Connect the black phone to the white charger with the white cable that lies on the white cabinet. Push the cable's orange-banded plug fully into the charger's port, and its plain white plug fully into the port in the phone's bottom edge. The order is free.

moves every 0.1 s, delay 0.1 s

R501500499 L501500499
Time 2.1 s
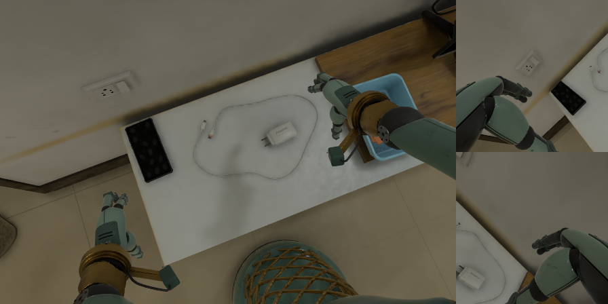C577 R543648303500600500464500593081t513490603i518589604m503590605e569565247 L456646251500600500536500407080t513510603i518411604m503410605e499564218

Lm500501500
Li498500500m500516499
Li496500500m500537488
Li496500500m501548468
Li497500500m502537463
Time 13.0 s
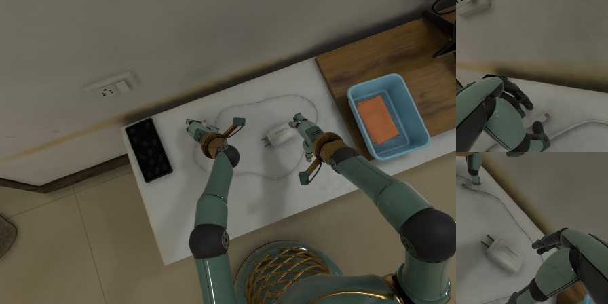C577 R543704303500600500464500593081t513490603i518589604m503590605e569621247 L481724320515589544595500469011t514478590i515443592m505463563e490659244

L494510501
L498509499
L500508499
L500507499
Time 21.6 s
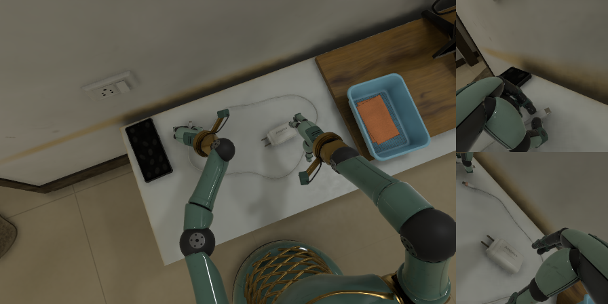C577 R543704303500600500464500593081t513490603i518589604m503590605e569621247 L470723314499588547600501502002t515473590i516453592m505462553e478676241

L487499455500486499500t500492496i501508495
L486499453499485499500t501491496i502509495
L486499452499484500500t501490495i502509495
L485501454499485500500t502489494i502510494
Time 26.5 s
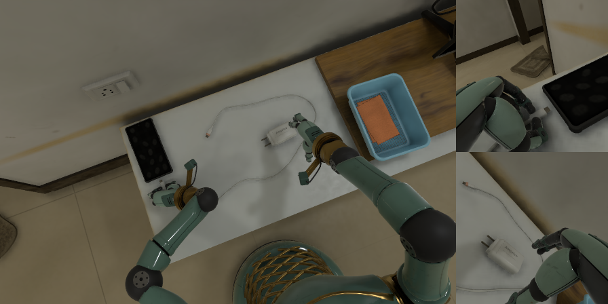C577 R543703303500600500464500593081t513490603i518589604m503590605e569621247 L454729277481589542591501541002t515473590i516453591m506463554e456677223

L499500501500507500500t500494498
L498499502500511500500
L498499503
L498500503t500495498
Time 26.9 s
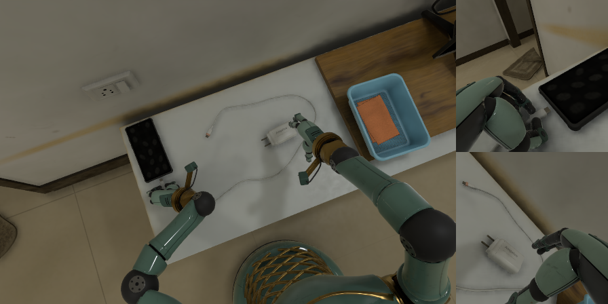C577 R543704303500600500464500593081t513490603i518589604m503590605e569621247 L453729278485589544595501530002t515473590i515453591m506462553e455676221

Lt500497499i501504498
Lt500498500i500503499m500500501
Lm500500502
Lt500498499
Lt501497499i501504498
L500499499t501496498
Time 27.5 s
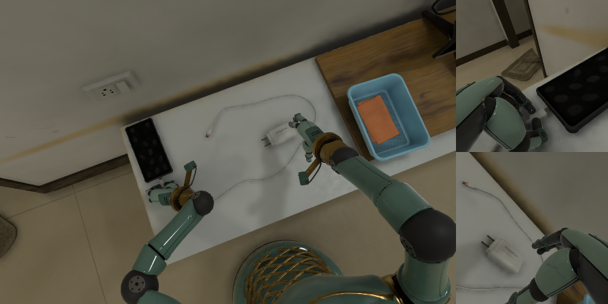C577 R543703303500600500464500593081t513490603i518589604m503590605e569621247 L453729279485589544595500530002t515473590i515453591m506462554e455676221

L500498499t500497499i500503498m500500499
Lt500498499m500501500
L500499500m500501501
L500499501
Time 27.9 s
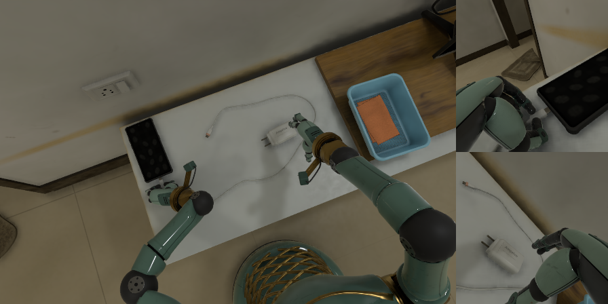C577 R543703303500600500464500593081t513490603i518589604m503590605e569621247 L453728279485589544595500531002t515473590i515453591m506463554e455676221

hold
L500500502
L500500502
hold
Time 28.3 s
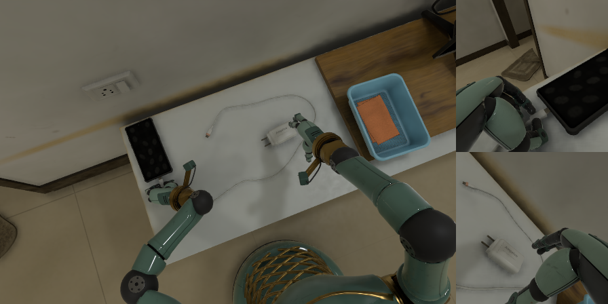C577 R543703303500600500464500593081t513490603i518589604m503590605e569621247 L452728279485589544595501531002t515473590i516453591m506463555e455676222

L500499501
hold
L500500501
hold
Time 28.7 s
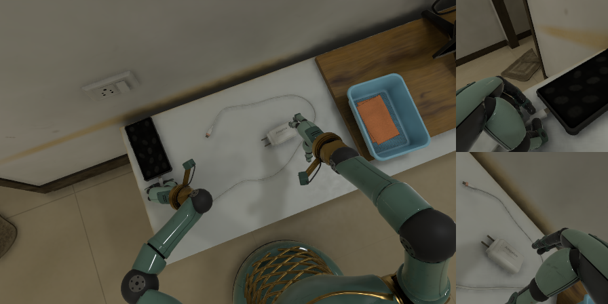C577 R543703303500600500464500593081t513490603i518589604m503590605e569621247 L452728280485589544595500531002t515473590i516453591m506463555e455676222

hold
hold
hold
L501499500
hold
